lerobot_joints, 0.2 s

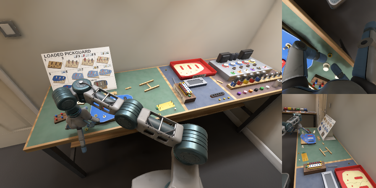R joints 15 -81 69 15 -62 95 26, 389 445 16, 10 2 -99, -21 98 0, 21, tips 0 -20 127, 124 0 138, 0 20 128, -124 0 138. Torso joints 440. Base. Head -3 44. Camera 22 159 616, 72 -3 -69, -5 -100 0
{"j1.pos": 15.2, "j2.pos": -81.3, "j3.pos": 68.6, "j4.pos": 15.2, "j5.pos": -61.8, "j6.pos": 95.5, "j7.pos": 25.7, "grip.pos": 13, "thumb_x.pos": 0.0, "thumb_y.pos": -20.0, "thumb_z.pos": 127.4, "index_x.pos": 123.7, "index_y.pos": 0.0, "index_z.pos": 138.5, "middle_x.pos": 0.0, "middle_y.pos": 20.4, "middle_z.pos": 127.9, "ring_x.pos": -124.0, "ring_y.pos": 0.0, "ring_z.pos": 138.2, "t1.pos": 439.6, "forward.pos": 0.0, "left.pos": 0.0, "turn_left.pos": 0.0, "pan.pos": -2.7, "tilt.pos": 44.0}

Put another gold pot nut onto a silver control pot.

{"j1.pos": 15.5, "j2.pos": -81.7, "j3.pos": 69.7, "j4.pos": 14.2, "j5.pos": -62.1, "j6.pos": 95.5, "j7.pos": 26.0, "grip.pos": 13, "thumb_x.pos": 0.0, "thumb_y.pos": -20.0, "thumb_z.pos": 127.3, "index_x.pos": 123.9, "index_y.pos": 0.0, "index_z.pos": 138.2, "middle_x.pos": 0.0, "middle_y.pos": 20.5, "middle_z.pos": 127.9, "ring_x.pos": -124.3, "ring_y.pos": 0.0, "ring_z.pos": 137.9, "t1.pos": 439.5, "forward.pos": 0.0, "left.pos": 0.0, "turn_left.pos": 0.0, "pan.pos": -2.6, "tilt.pos": 44.0}
